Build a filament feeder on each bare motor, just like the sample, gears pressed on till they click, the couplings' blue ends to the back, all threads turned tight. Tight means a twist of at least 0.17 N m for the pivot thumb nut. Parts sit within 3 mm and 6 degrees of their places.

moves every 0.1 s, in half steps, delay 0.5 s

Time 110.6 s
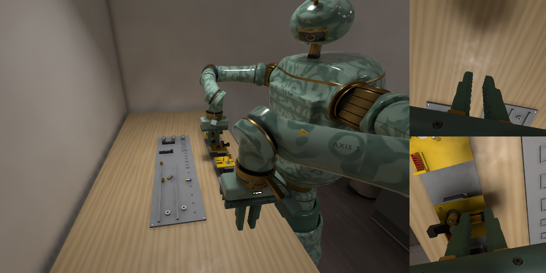C529 R507609433500600500401500485019e505544504 L519590316499600499401499483016e585533285

hold
R500500500
hold
hold
hold
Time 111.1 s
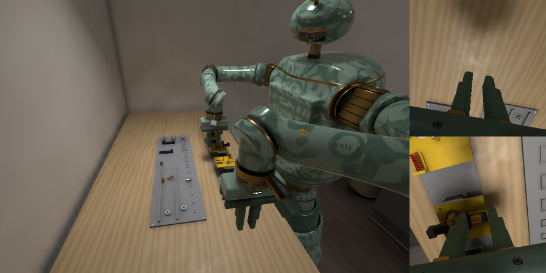C529 R507609433500600500401500485029e505544504 L519590316499600499401499483016e585533285

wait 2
R500486500
R496474503500500500509
R483476511
R464488521
R437498537
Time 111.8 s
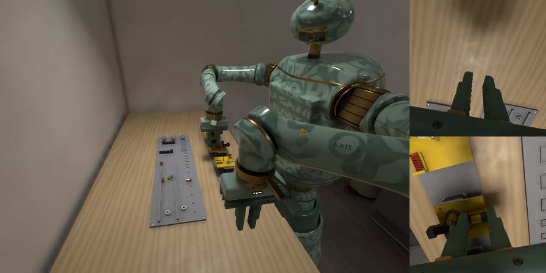C529 R507609433500600500401500485025e505544504 L519590316499600499401499483016e585533285

R416500551
R404498557
R400498560
R397500561
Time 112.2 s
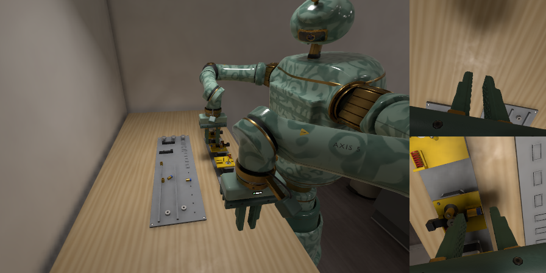C529 R503605435500600500401500485034e506542506 L519590316499600499401499483016e585533285

R397500561
R395498562499498502500
R396498560
R398500559
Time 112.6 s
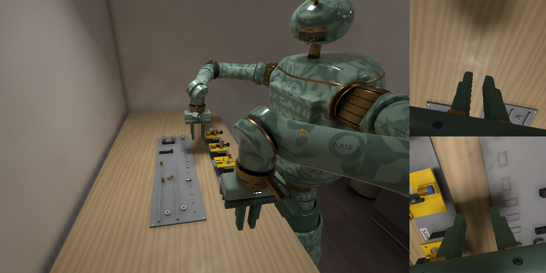C529 R484605446501600499401501485034e509540513 L519590316499600499401499483016e585533285

R403506555
R421524546
R442540533
R467544519
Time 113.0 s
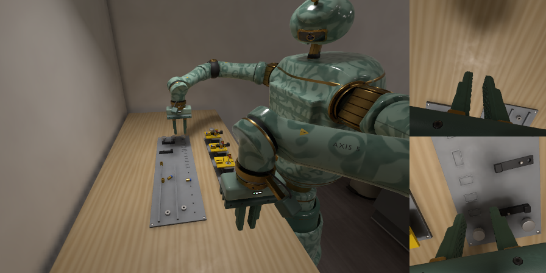C529 R463605459501600499401501485034e509539513 L519590316499600499401499483016e585533285

R486534506
R497520501
hold
hold
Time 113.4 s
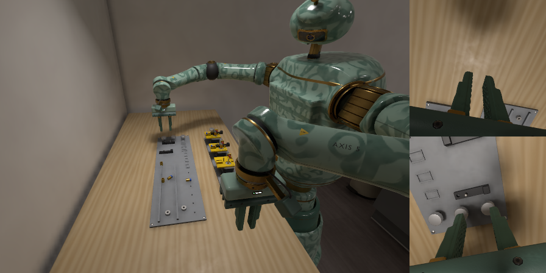C529 R446610469501600499401501485034e506542507 L519590316499600499401499483016e585533285

hold
R502506501
R503512499
R503518499
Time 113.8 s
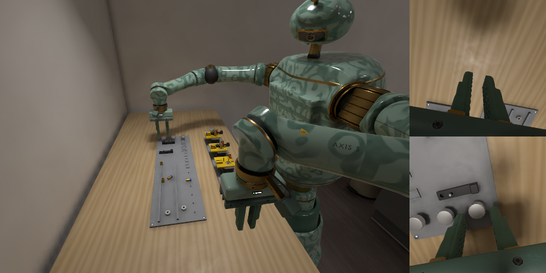C529 R444615470500600499401500485034e506545505 L519590316499600499401499483016e585533285

R500516500
R502516501
R502512501
R502510501
R500504500
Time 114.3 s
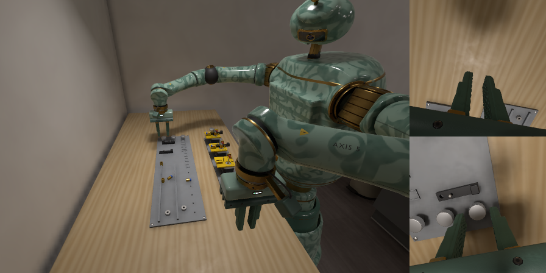C529 R445616470500600499401500485034e506546505 L519590316499600499401499483016e585533285

hold
hold
R500500500499500502479
hold
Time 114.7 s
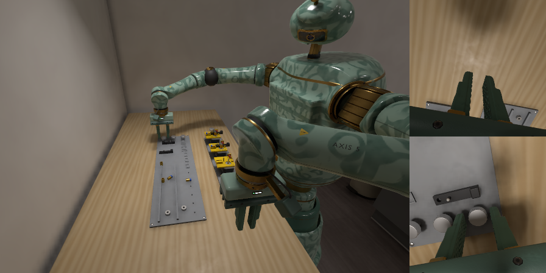C529 R445620471500600499401500485034e506548504 L519590316499600499401499483016e585533285

hold
R502498501
hold
hold
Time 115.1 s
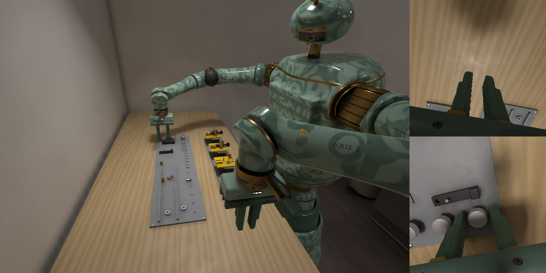C529 R444620470500600499401500485034e506548504 L519590316499600499401499483016e585533285

R500482500
R501460498
R504428497500496500500
R511410497500492500500
R529424488500476500500
R553450476501456498500
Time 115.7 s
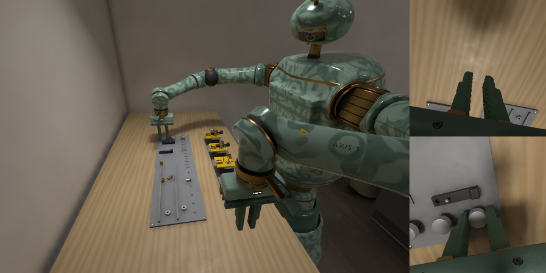C529 R445620470500600499401499485023e506547505 L519590316499600499401499483016e585533285

R578476464501432498500
R594492455501416498500
R607500448501406498500
R610500447499406497500
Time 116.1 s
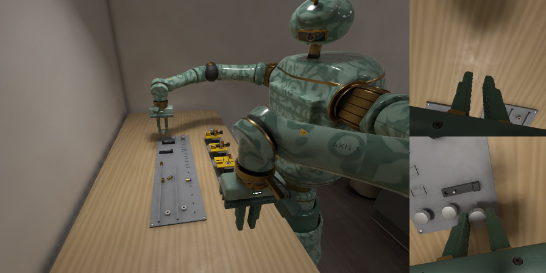C529 R446605470499600499402498480023e507539509 L519590316499600499401499483016e585533285

R611500448499404497500
R609500449499404497500
R610500447501402498500
R610500447501402498500
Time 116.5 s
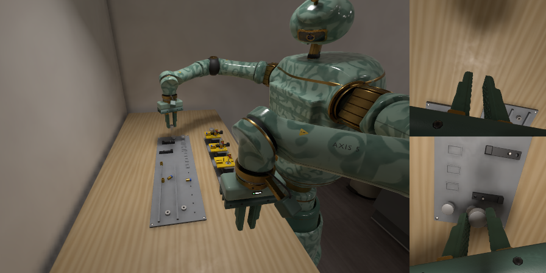C529 R462601461499600499424499435023e510534515 L519590316499600499401499483016e585533285

R607500448501406498500
R603500451498410499500
R585500459498426499500
R564502469499444497500
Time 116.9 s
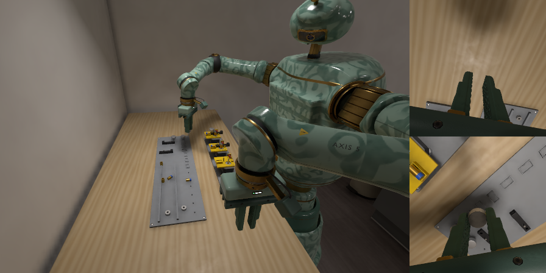C529 R484601450500600499482499402023e511531515 L519590316499600499401499483016e585533285

R537506481499468497500
R517508493498486499500
R505504498500496500500
hold
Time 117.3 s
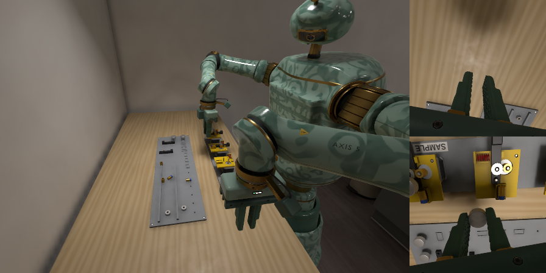C529 R505601440499600499546500411023e508529509 L519590316499600499401499483016e585533285

hold
hold
hold
R502500501
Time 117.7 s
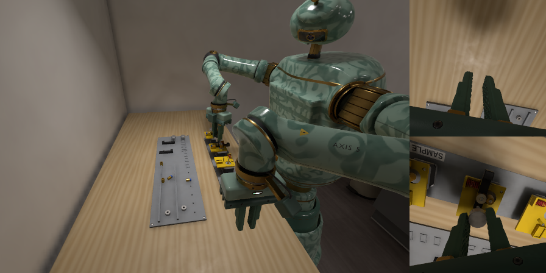C529 R512602437500600499563499422023e507529506 L519590316499600499401499483016e585533285

R502504501
R502508501
R501512503
R500512500
R500510500
R500508500
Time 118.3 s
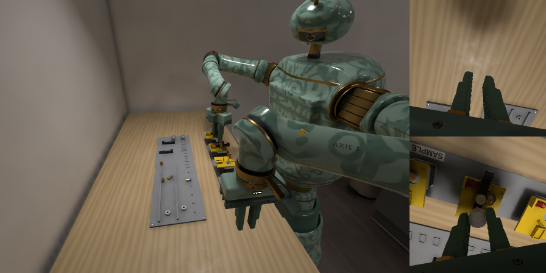C529 R512602436500600499563499422023e507529506 L519590316499600499401499483016e585533285

R502508501
R502506501
hold
hold
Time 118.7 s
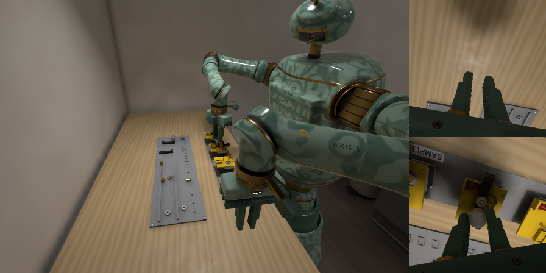C529 R512604437500600499563499422023e507530506 L519590316499600499401499483016e585533285

R500502500500526500500
R502502501500556500500
R502502501500584500500e499528506
R502502501500604500500
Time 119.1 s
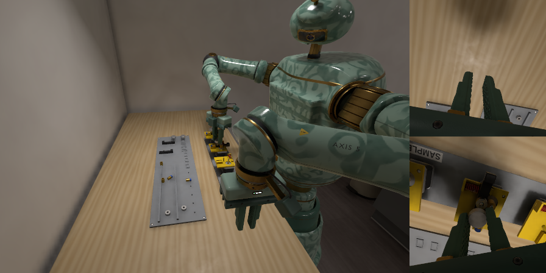C529 R512606437500600499563499422023e507531506 L519590316499600499401499483016e585533285

R502502501500616500500
R501502498500620500500
R501502498500620500500
R500502500500618500500
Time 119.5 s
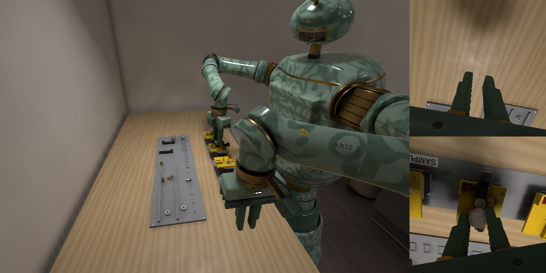C529 R512606437500600499541499409023e506534506 L519590316499600499401499483016e585533285

R500502500500620500500
R500502500500620500500
R500502500500620500500
R500502500500620500500e505542503
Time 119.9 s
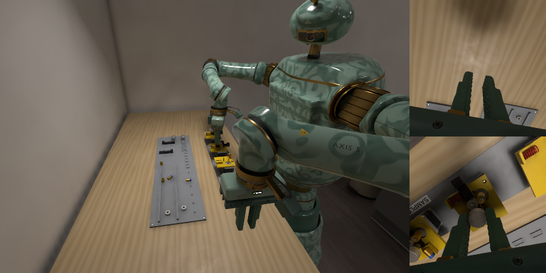C529 R512606437500600500461500408023e506540507 L519590316499600499401499483016e585533285

R500502500500622500500
R500502500500620500500
R500502500500622500500
R500502500500622500500
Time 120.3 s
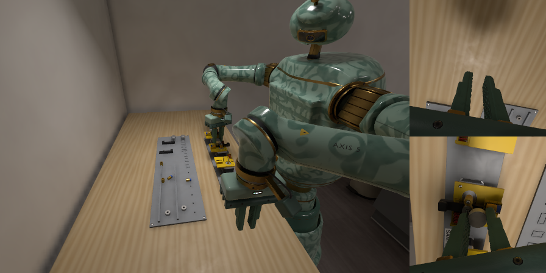C529 R512606437500600500406500467023e507546508 L519590316499600499401499483016e585534285

R500502500500618500500
R500502500500618500500
R500502500500618500500
R500502500500620500500
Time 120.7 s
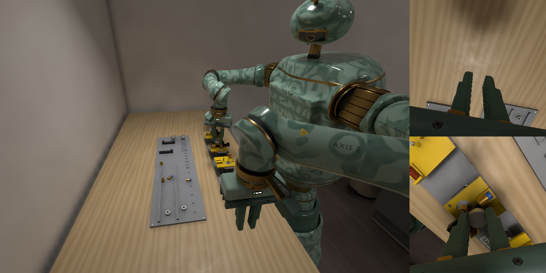C529 R512606437500600500413500550023e508554508 L519590316499600499401499483016e585533285

R502502501502620501500e504516497
R502502501502618501500e500502500
R502502501500598500500e500498500
R502502501500576500500
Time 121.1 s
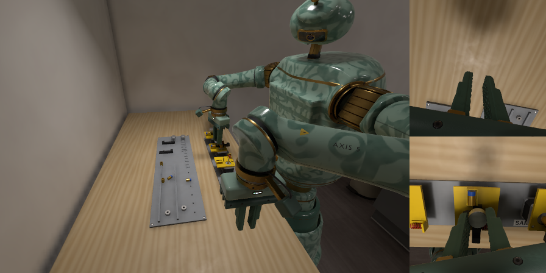C529 R512606437500600500480500598023e510561508 L519590316499600499401499483016e585533285

R502502501500542500500e500500500
hold
hold
hold
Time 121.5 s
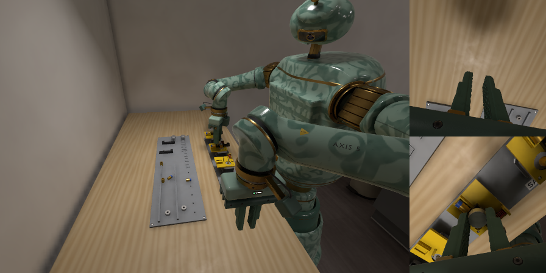C529 R512606437500600500559500581023e510563508 L519590316499600499401499483016e585533285

R502502501500498500510
R503500499500492500509
R503500499500472500500
R501498498500448500500
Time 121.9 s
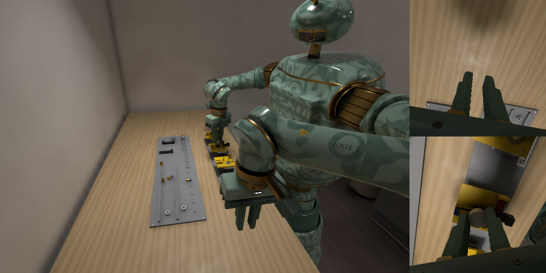C529 R512606437500600500578500563023e510562508 L519590316499600499401499483016e585533285

R500498500500420500500
R500498500500398500500
R499498502500384500500
R499498502500382500500
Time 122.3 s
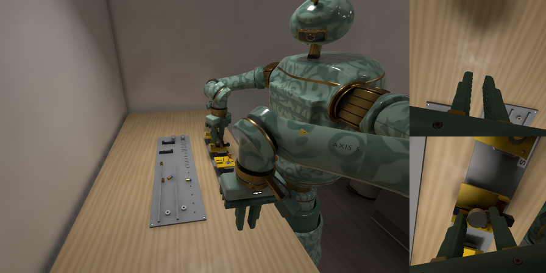C529 R512606437500600500572500569032e510562508 L519590316499600499401499483016e585533285

R502500501498384499500
R502500501498382499500
R502498501500382500500
R500498500500382500500
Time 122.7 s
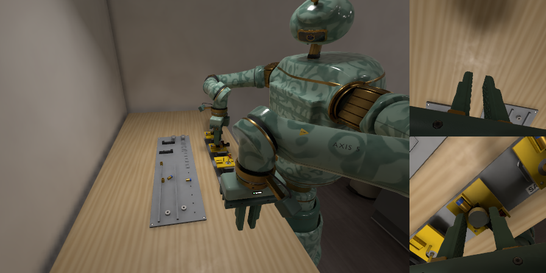C529 R512606437500600500512500599032e508555508 L519590316499600499401499483016e585533285

R500498500500384500500
R500500500500382500500
R502500501500382500500
R500498500498380499500
